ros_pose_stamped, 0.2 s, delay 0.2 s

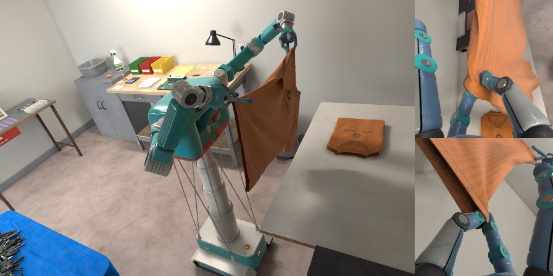R 448 -256 1527, 30 82 -48, 17 45 88, 0, tips 0 -2 123, 75 0 122, 0 4 127, -75 0 122. L 446 335 1457, 29 -80 -52, -91 -39 9, 0, tips 0 2 125, 83 0 119, 0 -11 126, -83 0 119. Base. Camera 952 -1074 2000, -54 65 -54, 84 50 -23
right_pose: {position: {x: 0.4484, y: -0.2557, z: 1.5272}, orientation: {x: 0.154, y: 0.846, z: 0.503, w: 0.086}}
right_gripper: {position: 0.0000}
right_thumb: {thumb_x: 0.0000, thumb_y: -0.0021, thumb_z: 0.1231}
right_index: {index_x: 0.0751, index_y: 0.0000, index_z: 0.1218}
right_middle: {middle_x: 0.0000, middle_y: 0.0042, middle_z: 0.1271}
right_ring: {ring_x: -0.0752, ring_y: 0.0000, ring_z: 0.1218}
left_pose: {position: {x: 0.4463, y: 0.3353, z: 1.4572}, orientation: {x: 0.740, y: -0.461, z: 0.386, w: 0.300}}
left_gripper: {position: 0.0000}
left_thumb: {thumb_x: 0.0000, thumb_y: 0.0020, thumb_z: 0.1245}
left_index: {index_x: 0.0827, index_y: 0.0000, index_z: 0.1190}
left_middle: {middle_x: 0.0000, middle_y: -0.0107, middle_z: 0.1256}
left_ring: {ring_x: -0.0829, ring_y: 0.0000, ring_z: 0.1189}
base: {forward: 0.0000, left: 0.0000, turn_left: 0.000}

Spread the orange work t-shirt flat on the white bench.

right_pose: {position: {x: 0.4263, y: -0.2510, z: 1.5254}, orientation: {x: 0.154, y: 0.846, z: 0.503, w: 0.087}}
right_thumb: {thumb_x: 0.0000, thumb_y: 0.0278, thumb_z: 0.0963}
right_index: {index_x: 0.0758, index_y: 0.0000, index_z: 0.1220}
right_middle: {middle_x: 0.0000, middle_y: -0.0448, middle_z: 0.0791}
right_ring: {ring_x: -0.0756, ring_y: 0.0000, ring_z: 0.1214}
left_pose: {position: {x: 0.4241, y: 0.3393, z: 1.4560}, orientation: {x: 0.740, y: -0.461, z: 0.386, w: 0.301}}
left_thumb: {thumb_x: 0.0000, thumb_y: -0.0305, thumb_z: 0.0954}
left_index: {index_x: 0.0849, index_y: 0.0000, index_z: 0.1173}
left_middle: {middle_x: 0.0000, middle_y: 0.0331, middle_z: 0.0815}
left_ring: {ring_x: -0.0844, ring_y: 0.0000, ring_z: 0.1172}
base: {forward: -0.0002, left: 0.0000, turn_left: 0.000}
